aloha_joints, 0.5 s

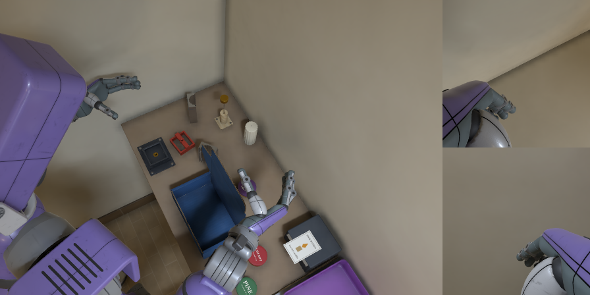R joints 8 23 29 140 -134 52 -79, 451 -289 385, 73 68 9, 67 -68 -30, 96, tips 15 -12 123, 21 106 124, 4 106 125, -13 107 122. L joints 1 14 10 141 66 -37 60, 402 120 361, 36 -92 16, -93 -36 4, 96, tips 15 12 123, 21 -106 124, 4 -106 125, -13 -107 122. Torso joints 488. Base. Camera 112 -425 1177, 37 29 -89, 64 -77 1
[0.019, 0.253, 0.181, 2.452, 1.158, -0.637, 1.050, 1.00, 0.015, 0.012, 0.123, 0.021, -0.106, 0.124, 0.004, -0.106, 0.125, -0.013, -0.107, 0.122, 0.148, 0.398, 0.510, 2.436, -2.342, 0.913, -1.380, 1.00, 0.015, -0.012, 0.123, 0.021, 0.106, 0.124, 0.004, 0.106, 0.125, -0.013, 0.107, 0.122, 0.488, 0.000, 0.000, 0.000]

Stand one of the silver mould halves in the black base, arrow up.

[0.020, 0.250, 0.178, 2.455, 1.150, -0.640, 1.053, 1.00, 0.015, 0.012, 0.123, 0.021, -0.106, 0.124, 0.004, -0.106, 0.125, -0.013, -0.107, 0.122, 0.146, 0.400, 0.514, 2.433, -2.336, 0.910, -1.383, 1.00, 0.015, -0.012, 0.123, 0.021, 0.106, 0.124, 0.004, 0.106, 0.125, -0.013, 0.107, 0.122, 0.488, -0.003, -0.009, -0.012]
